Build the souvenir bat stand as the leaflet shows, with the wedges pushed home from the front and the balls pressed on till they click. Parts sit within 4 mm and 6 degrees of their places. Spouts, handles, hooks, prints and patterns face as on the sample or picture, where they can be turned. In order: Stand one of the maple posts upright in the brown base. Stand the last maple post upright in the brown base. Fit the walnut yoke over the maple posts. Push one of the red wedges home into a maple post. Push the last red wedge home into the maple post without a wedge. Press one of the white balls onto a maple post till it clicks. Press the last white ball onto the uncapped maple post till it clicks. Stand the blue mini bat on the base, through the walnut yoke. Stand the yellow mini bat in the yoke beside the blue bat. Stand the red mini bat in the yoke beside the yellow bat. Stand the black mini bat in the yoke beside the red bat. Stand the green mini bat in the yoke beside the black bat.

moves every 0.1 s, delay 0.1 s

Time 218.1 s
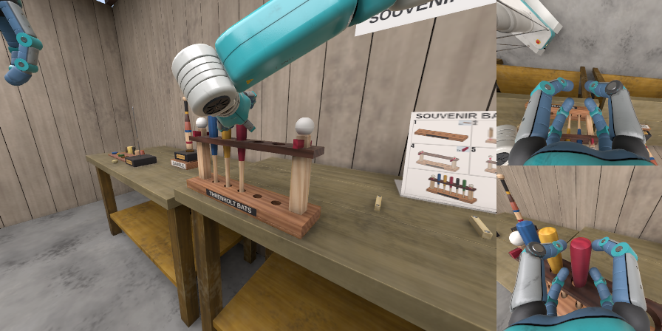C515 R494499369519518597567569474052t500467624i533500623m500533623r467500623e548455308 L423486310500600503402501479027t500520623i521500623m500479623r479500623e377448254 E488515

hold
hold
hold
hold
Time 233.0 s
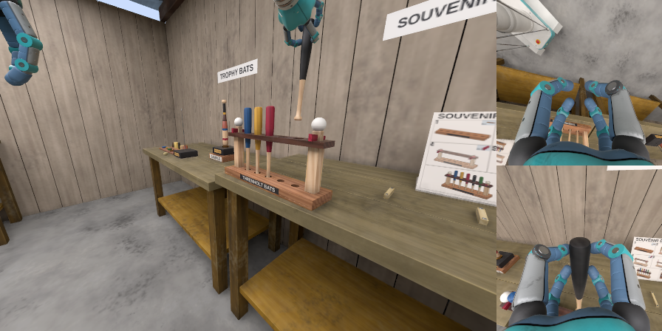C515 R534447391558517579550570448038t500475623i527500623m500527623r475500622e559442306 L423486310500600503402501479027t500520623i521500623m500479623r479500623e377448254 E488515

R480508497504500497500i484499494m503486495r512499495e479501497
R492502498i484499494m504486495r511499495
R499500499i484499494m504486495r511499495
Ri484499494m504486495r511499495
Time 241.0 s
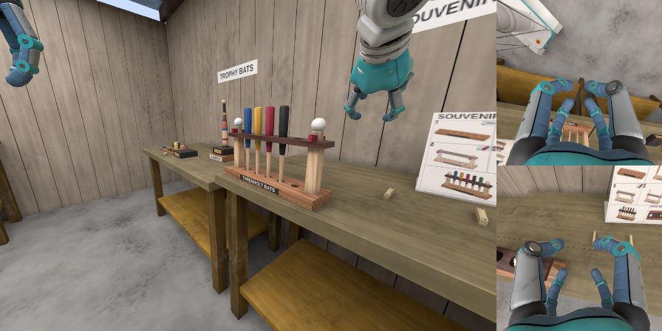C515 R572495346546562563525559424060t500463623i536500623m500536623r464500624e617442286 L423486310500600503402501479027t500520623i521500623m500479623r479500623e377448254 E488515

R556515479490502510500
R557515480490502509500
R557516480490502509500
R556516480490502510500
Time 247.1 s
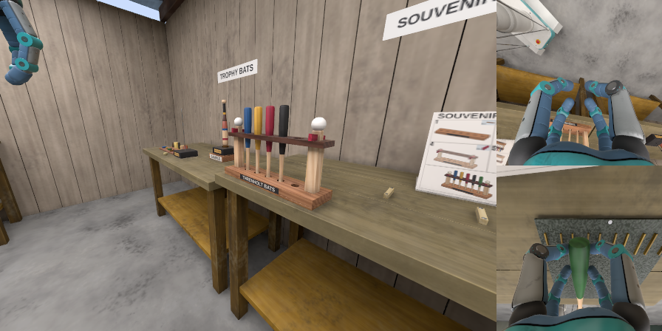C515 R686540305492599493495492400040t500474623i527500623m500526622r475500623e640462262 L423486310500600503402501479027t500520623i521500623m500479623r479500623e377448254 E488515

hold
hold
B499500500
B493500502
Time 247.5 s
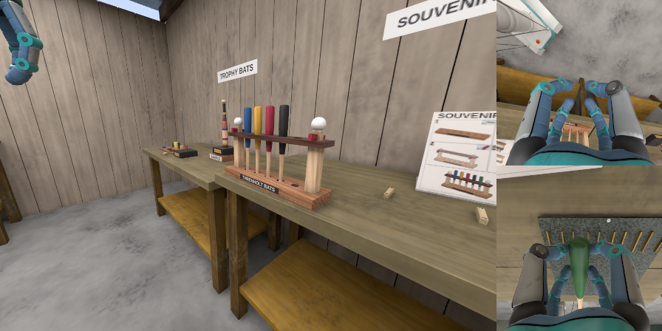C515 R686539305492599493495492400040t500474623i527500623m500526622r475500623e640461261 L423486310500600503402501479027t500520623i521500623m500479623r479500623e377448254 E488515

B481500506
B467500510
B456500514
B448500518
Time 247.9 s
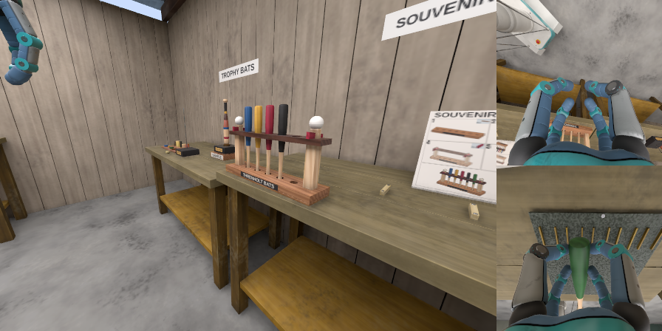C515 R686539305492599492495492400040t500474623i527500623m500526622r475500623e641461260 L423486310500600502402501479027t500520623i521500623m500479623r479500623e377448253 E488515

B441499521
B439500521
R500498499 L500498498 B441501520
B447501522
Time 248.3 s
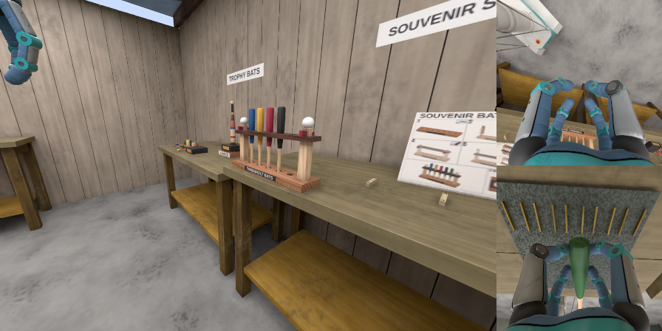C515 R686539305492599493495492400040t500474623i527500623m500526622r475500623e640461261 L423486310500600503402501479027t500520623i521500623m500479623r479500623e377448254 E488515

B455501523
B466501521
B479501517
R500500500 B493501515
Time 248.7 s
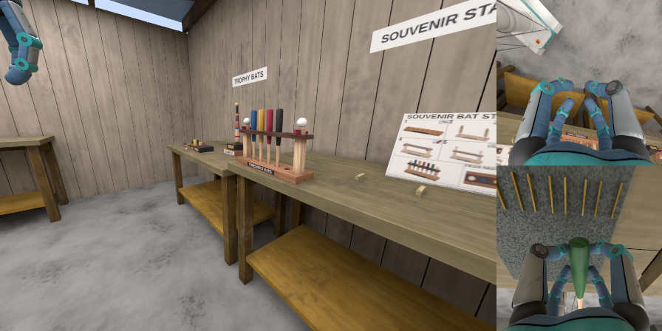C515 R686539305492599493495493400040t500474623i527500623m500526622r475500623e640462262 L423485310500600503402501479027t500520623i521500623m500479623r479500623e376448254 E488515

B510501520
R499499503 B528502529
B541501534
L499501502 B546500535
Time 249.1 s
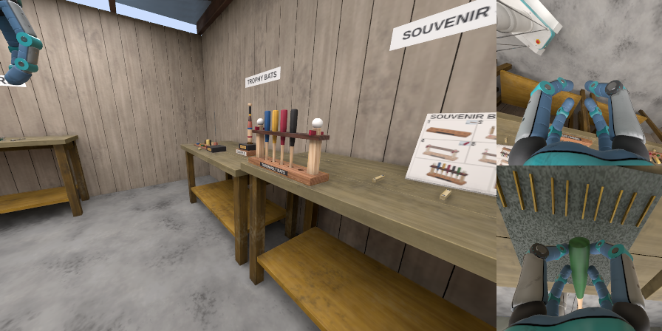C515 R686539305492599493495493400040t500474623i527500623m500526622r475500623e640462262 L423485310500600503402501479027t500520623i521500623m500479623r479500623e376448255 E488515

B544501536
B536502527
B520503508
R502498495 L501497498
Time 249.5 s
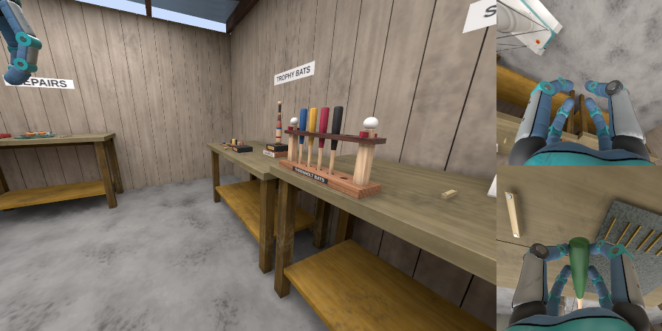C515 R686539305492599492495492400040t500474623i527500623m500526622r475500623e641462260 L423486310500600502402501479027t500520623i521500623m500479623r479500623e377448254 E488515

R504497490
hold
L498502503
hold
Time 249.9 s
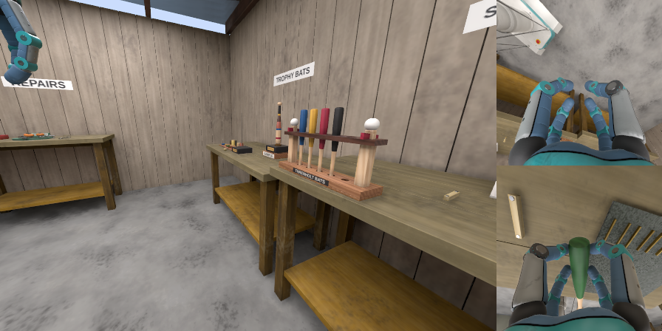C515 R686539305492599493495492400040t500474623i527500623m500526622r475500623e641461261 L423485310500600503402501479027t500520623i521500623m500479623r479500623e377448254 E488515

hold
hold
hold
hold
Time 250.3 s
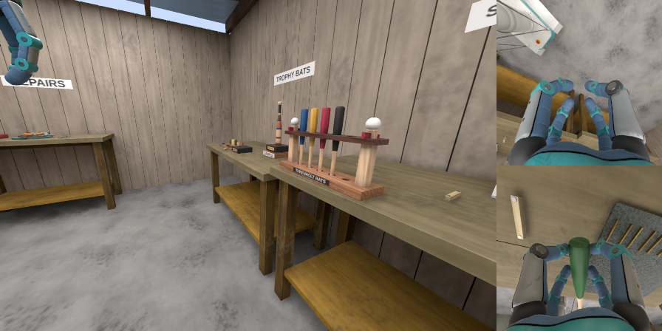C515 R686539305492599493495492400040t500474623i527500623m500526622r475500623e640461261 L423486310500600503402501479027t500520623i521500623m500479623r479500623e377448254 E488515

R500497499 B500500500
R500488501501500498500t500510496i486499495r514499495
R500477505502501496500
R499460507503502494500
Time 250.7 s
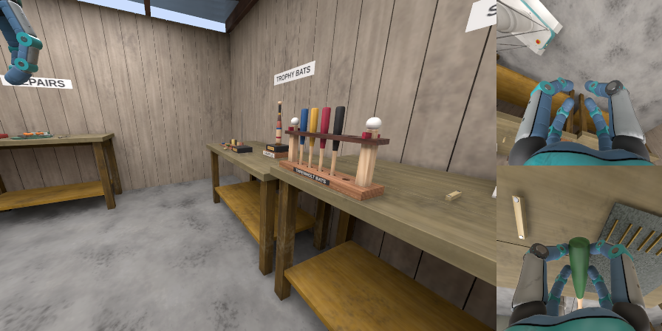C515 R686537305493600493495493400040t500474622i527500623m500526622r475500623e641460260 L423486310500600503402501479027t500520623i521500623m500479623r479500623e377448254 E488515

R499445509504502491500
R500438511505502490500
R500437512505502490500
R500438512505502489500
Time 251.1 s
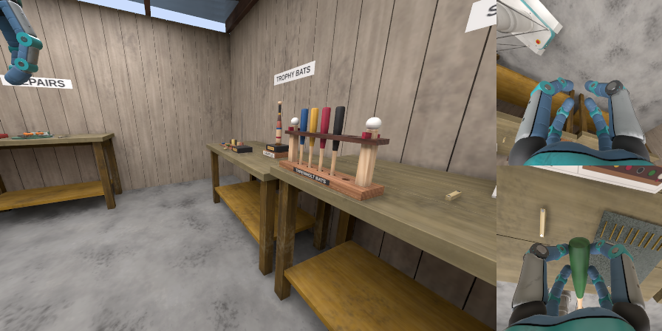C515 R686512311507600501491501400039t500474622i527500623m500526622r475500623e642454249 L423486310500600503402501479027t500520623i521500623m500479623r479500623e377448254 E488515

R500438512505502489500
R499438512505502490500
R498438514505502490500
R496439516506503489500
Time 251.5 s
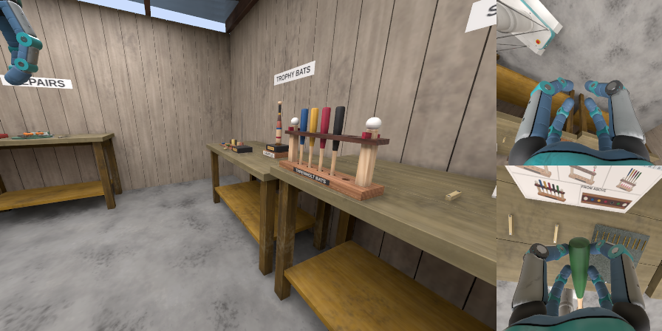C515 R686488316522597507489510401039t500474622i527500623m500526622r475500623e641452249 L423486310500600503402501479027t500520623i521500623m500479623r479500623e377448254 E488515

R491441519506503488500
R486444522506502487500
R481446527507502487500
R475452531508503487500e486486522
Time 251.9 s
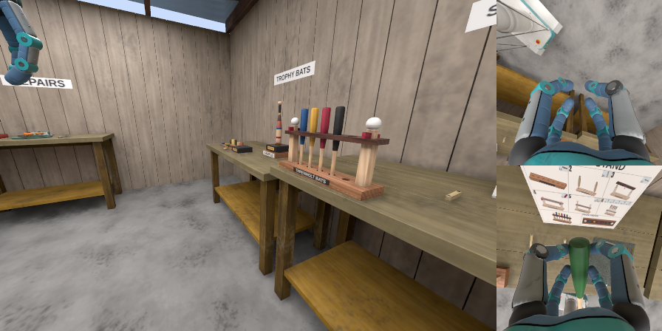C515 R682460326541590516489523403039t500474622i527500623m500526622r475500623e636448260 L423486310500600503402501479027t500520623i521500623m500479623r479500623e377448254 E488515

R469458533508503486500
R463465536508502486500
R459474538507502487500
R456482540507502488500
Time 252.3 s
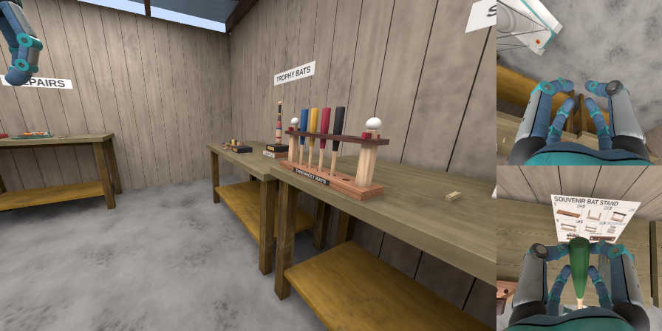C515 R670444340557578524491535407039t500474622i527500623m500526622r475500623e632443268 L423486310500600503402501479027t500520623i521500623m500479623r479500623e377448254 E488515

R454488540508502489500
R453493540507502489500
R452496540507501489500
R452499540507501490500
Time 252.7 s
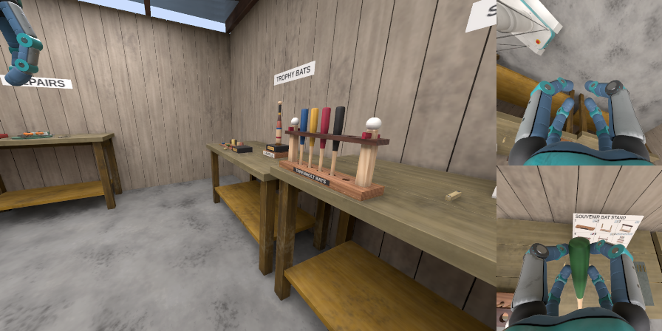C515 R650439358571564529495546411039t500474622i527500623m500527622r475500623e622441280 L423486310500600503402501479027t500520623i521500623m500479623r479500623e377448254 E488515

R451500539507501490500
R451500538507501490500
R451501537507501490500
R450502535507501490500
